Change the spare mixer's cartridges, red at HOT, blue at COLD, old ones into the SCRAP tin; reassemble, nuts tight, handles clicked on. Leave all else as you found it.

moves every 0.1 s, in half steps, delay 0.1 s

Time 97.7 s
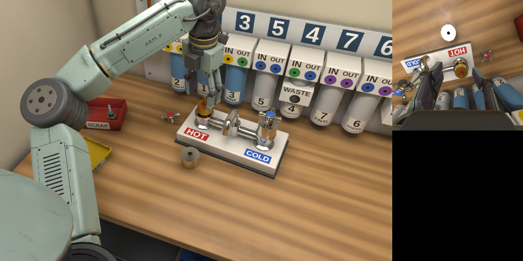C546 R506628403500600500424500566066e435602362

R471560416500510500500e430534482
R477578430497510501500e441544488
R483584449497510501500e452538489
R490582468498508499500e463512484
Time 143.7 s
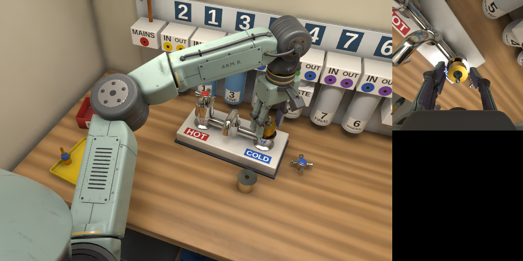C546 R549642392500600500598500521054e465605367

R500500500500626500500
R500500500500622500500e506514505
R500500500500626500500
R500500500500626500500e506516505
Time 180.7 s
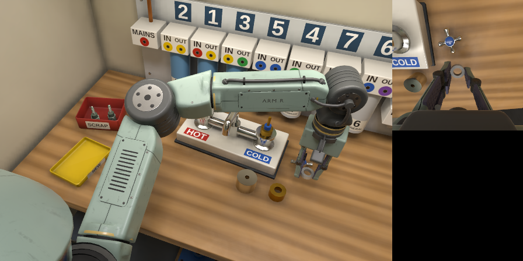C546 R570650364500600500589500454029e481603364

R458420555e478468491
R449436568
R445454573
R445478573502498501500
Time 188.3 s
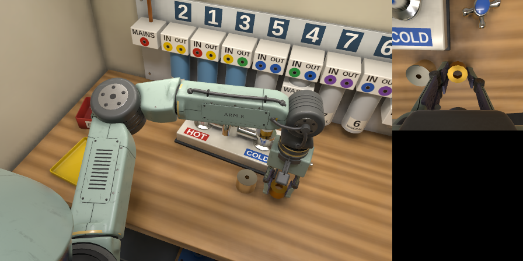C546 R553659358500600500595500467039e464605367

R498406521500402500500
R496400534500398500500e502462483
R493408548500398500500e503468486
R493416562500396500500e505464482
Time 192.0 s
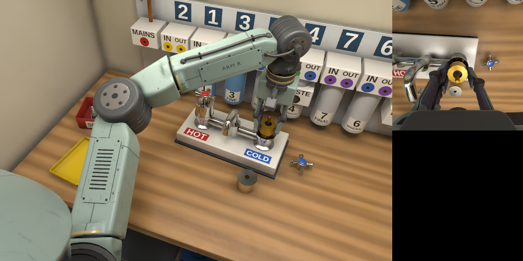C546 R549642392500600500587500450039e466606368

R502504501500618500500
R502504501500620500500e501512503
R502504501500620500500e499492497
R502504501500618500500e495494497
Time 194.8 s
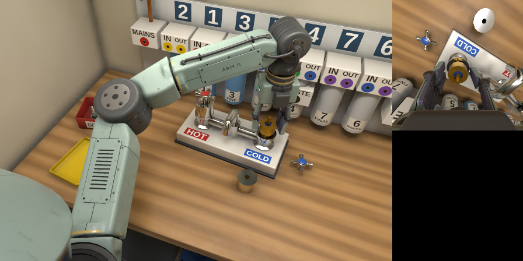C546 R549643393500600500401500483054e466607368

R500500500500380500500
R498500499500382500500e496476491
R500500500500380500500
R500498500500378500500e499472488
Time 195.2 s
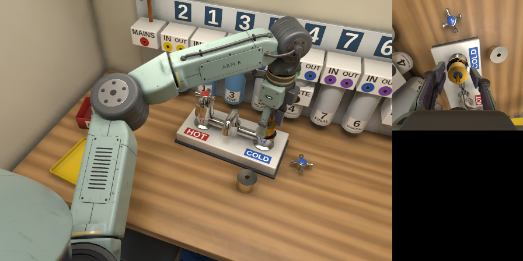C546 R549643392500600500448500414054e465602366

R500500500500382500500
R498498499500382500500e497492496
R500500500500380500500
R502500501500382500500
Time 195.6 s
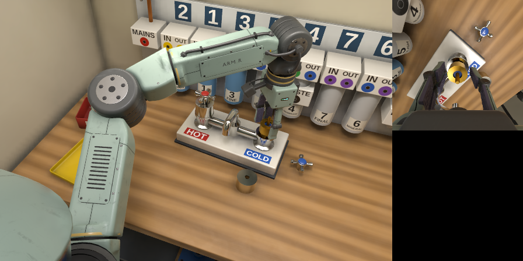C546 R549643392500600500531500405054e465599365

R500498500500382500500e500502500
R500498500501382498500
R500500500500380500500
R500500500500378500500e499502502
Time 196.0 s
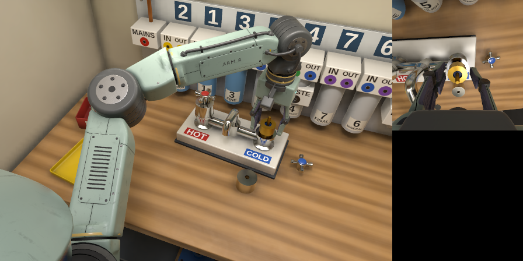C546 R549643392500600500592500461054e465598364

R500500500500380500500
R500500500500382500500e499506502
R500498500500386500460
R500498500500422500460
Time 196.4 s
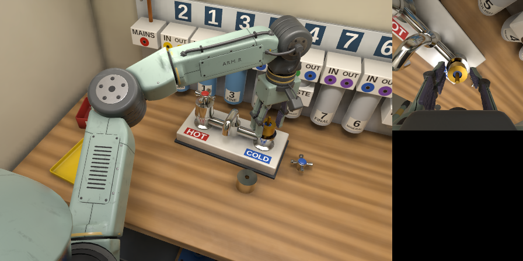C546 R549642392500600500590500543054e465598365

R500500500500468500460
R500500500500536500460
R500502500500590500460
R500502500500616500500e501526512
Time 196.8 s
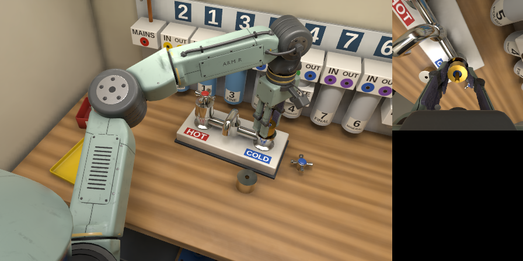C546 R549642392500600500588500548039e465599365

R500502500500622500500
R500500500500622500500e503518508
R500500500500622500500
R500500500500622500500e504518506
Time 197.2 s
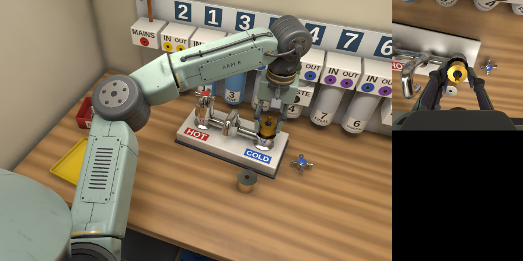C546 R549642392500600500593500463039e466604367

R500500500500622500500
R502500501500624500500e504516505
R502500501500624500500
R502500501500622500500e501512503
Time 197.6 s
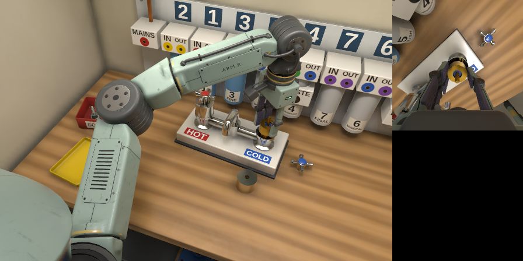C546 R549642392500600500531500405039e466608368

R502500501500622500500e499490497
R502500501500620500500e499490497
R502500501500624500500
R502500501500626500500e504508502
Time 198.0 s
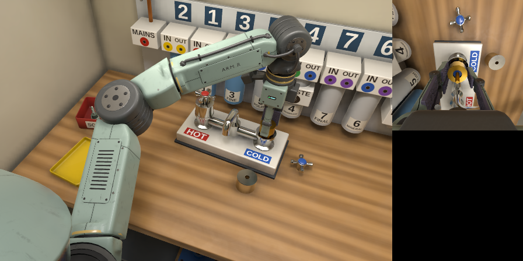C546 R549642392500600500447500415039e466608368

R502500501500624500500e502486496
R502500501500622500500
R502500501500624500500e502504501
R503500499500622500500e504506502
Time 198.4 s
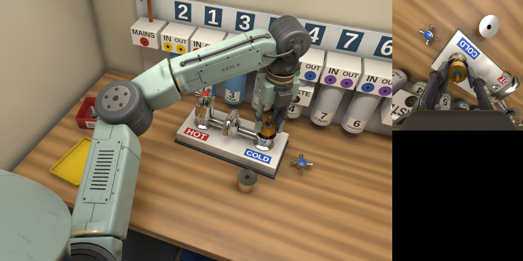C546 R549643392500600500401500487039e466609368

R503500499500624500500e499492497
R503500499500622500500e499492497
R501500498500614500500
R501500498500574500500
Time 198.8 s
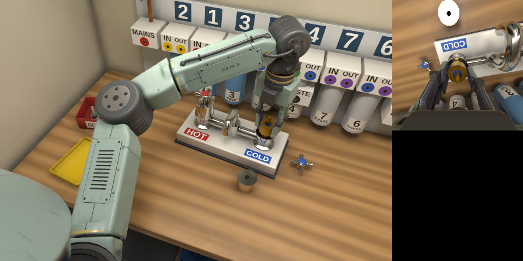C546 R549643392500600500428500569039e466608368

hold
hold
hold
R501500498500476500515e499490497
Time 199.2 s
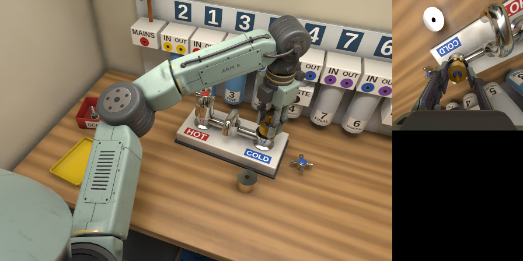C546 R549643392500600500444500583039e467610369

R501500498500448500500
R501500498500414500500e500482496
R500502500500390500500
R499500502500378500500e496480494
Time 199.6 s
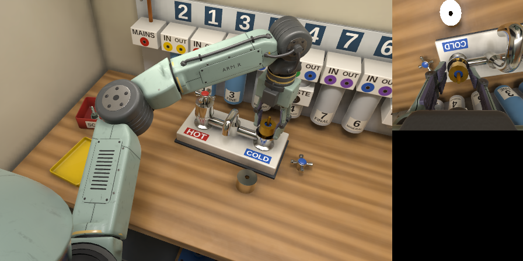C546 R550643392500600500414500551053e466608368

R499500502500374500500
R500498500500374500500e497478492
R500500500500376500500
R500500500500374500500e497474489
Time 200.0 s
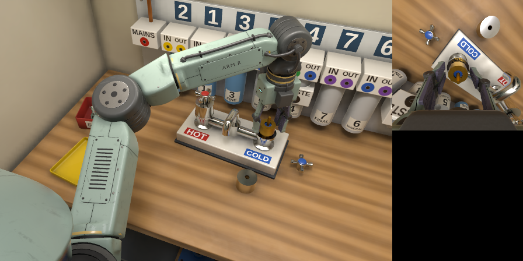C546 R549643392500600500406500465054e466604367

R500500500500376500500
R500498500500376500500e497474489
R500500500500374500500
R499500502500374500500e499494497
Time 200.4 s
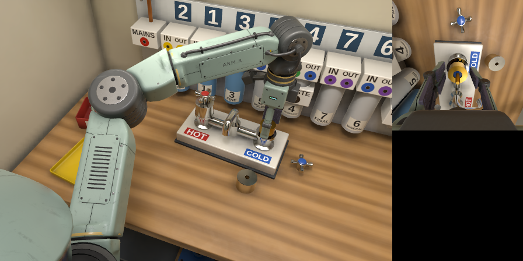C546 R549643392500600500470500405054e465599365

R500500500500378500500
R500500500500374500500e499506502
R500498500500376500500
R500500500500374500500
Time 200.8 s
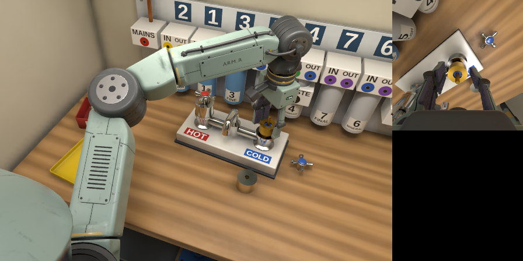C546 R549643392500600500555500417054e465598364

R500500500500376500500e499502502
R500500500500376500500
R500500500500374500500e499504502
R500498500500374500500
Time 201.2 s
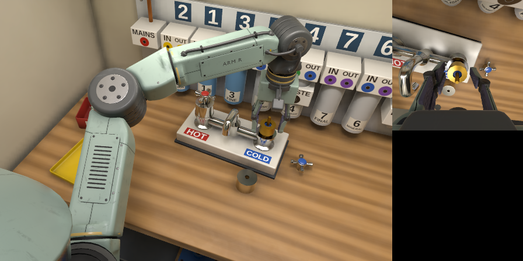C546 R549643392500600500600500492054e465598365

R500500500500382500460
R500500500500408500460e499496497
R500500500500448500460e499516506
R500500500500520500460
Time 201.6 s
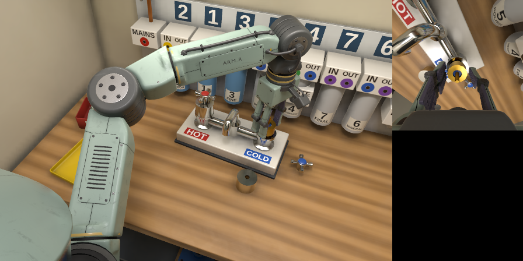C546 R549642392500600500580500560047e465597364

R500500500500584500460
R500500500500618500490e502524510
R500500500500624500490e500512504
R500500500500624500490e501506503
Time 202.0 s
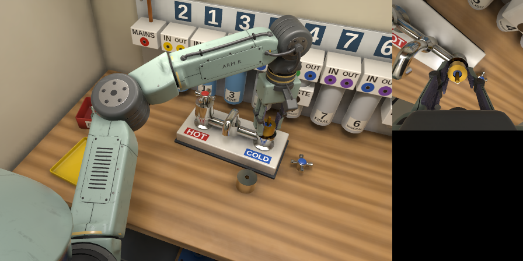C546 R549642392500600500600500506039e466603366

R500500500500622500500
R500500500500622500500e502518505
R500500500500622500500
R500500500500624500500e502518505
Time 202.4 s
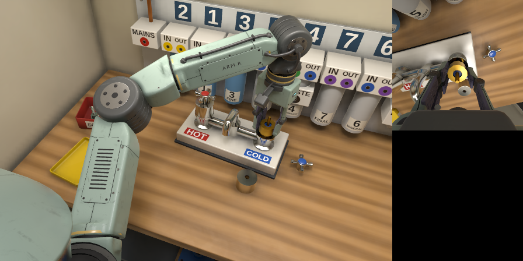C546 R549642392500600500569500427039e466605367

R502500501500624500500
R502500501500622500500e504514505
R502500501500624500500e500502500
R502500501500622500500e500500500
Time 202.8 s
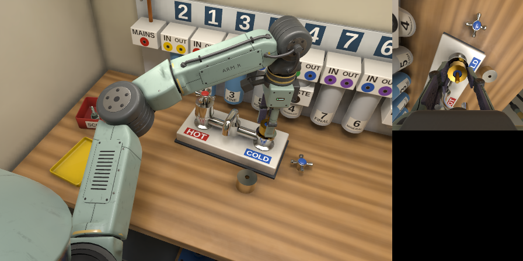C546 R549643392500600500486500401039e467609369

R502500501500620500500e499492497
R502500501500622500500e499490497
R502500501500624500500e503496499
R502500501500622500500
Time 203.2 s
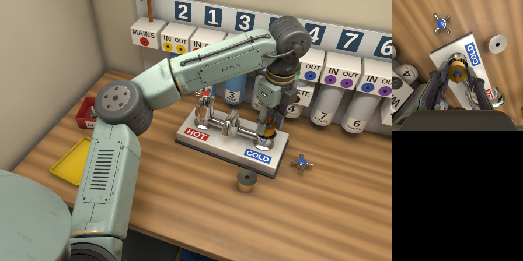C546 R549643392500600500415500447039e466608368

R502500501500622500500e504498500
R503500499500624500500e499490497
R503500499500624500500e501494498
R503500499500622500500
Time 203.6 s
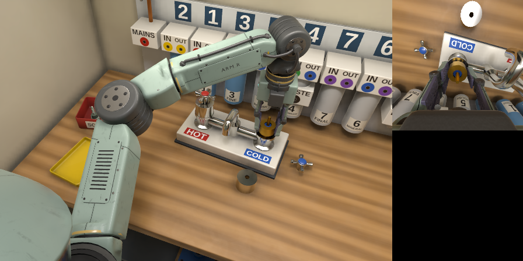C546 R549643392500600500405500531039e466608368

R503500499500616500500e507514504
R501500498500576500500
R501500498500530500500
hold
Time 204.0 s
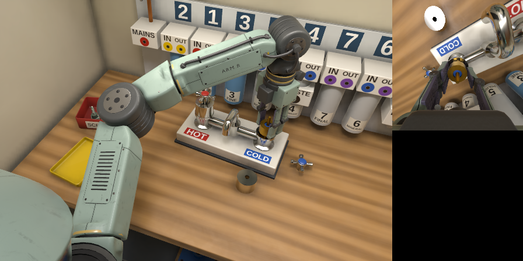C546 R549643392500600500444500583039e467610369

hold
R501500498500476500515
R501500498500446500500
R500500500500414500500e497486496
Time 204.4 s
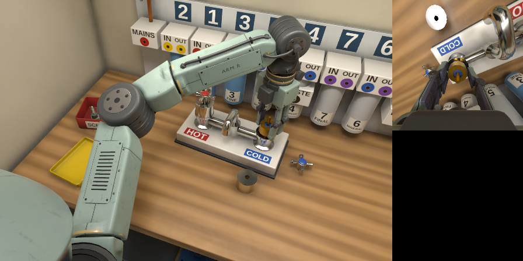C546 R549643392501600500435501576044e467611369

R499500502500392500500
R499500502500376500500e496478494
R500500500500376500500
R500498500500374500500e496480494
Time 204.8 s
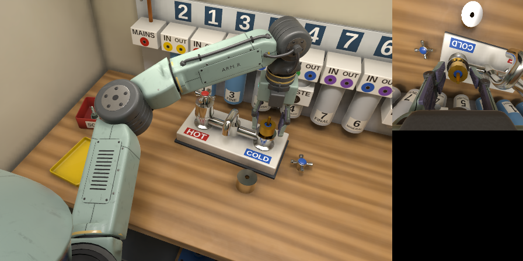C546 R549643392500600500400500508054e466608368

R500500500500378500500e497478492
R500500500500376500500
R500500500500374500500e497478492
R500500500500376500500
